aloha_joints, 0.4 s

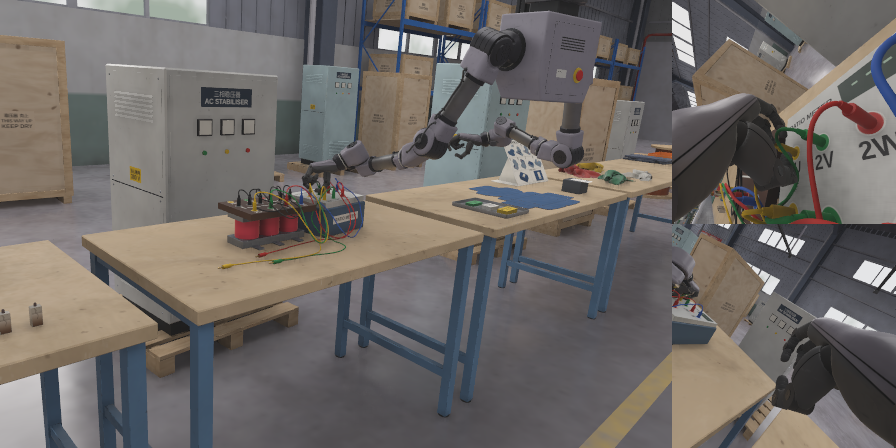R joints -3 13 112 63 -51 -45, 510 -172 283, 42 43 -80, 61 51 60, 10, tips 15 29 108, 22 64 110, 5 43 75, -11 40 66, -27 38 59. L joints 19 12 53 -47 -47 56, 557 509 151, -2 44 -90, -78 -57 -26, 12, tips 16 -27 108, 22 -64 109, 5 -44 79, -11 -40 67, -27 -37 60. Torso joints 710. Base. Camera -1100 1572 552, 79 -56 -26, -57 -82 7
[0.329, 0.215, 0.925, -0.815, -0.820, 0.985, 0.12, 0.016, -0.027, 0.108, 0.022, -0.064, 0.109, 0.005, -0.044, 0.079, -0.011, -0.040, 0.067, -0.027, -0.037, 0.060, -0.047, 0.229, 1.963, 1.096, -0.890, -0.782, 0.10, 0.015, 0.029, 0.108, 0.022, 0.064, 0.110, 0.005, 0.043, 0.075, -0.011, 0.040, 0.066, -0.027, 0.038, 0.059, 0.710, 0.000, 0.000, 0.000]

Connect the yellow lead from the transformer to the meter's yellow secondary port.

[0.340, 0.210, 0.900, -0.867, -0.823, 0.988, 0.11, 0.015, -0.029, 0.108, 0.022, -0.063, 0.110, 0.005, -0.044, 0.076, -0.011, -0.040, 0.067, -0.028, -0.037, 0.060, -0.046, 0.229, 1.961, 1.097, -0.890, -0.784, 0.10, 0.016, 0.028, 0.108, 0.022, 0.064, 0.110, 0.005, 0.043, 0.075, -0.011, 0.040, 0.067, -0.027, 0.038, 0.059, 0.710, 0.000, 0.000, 0.000]
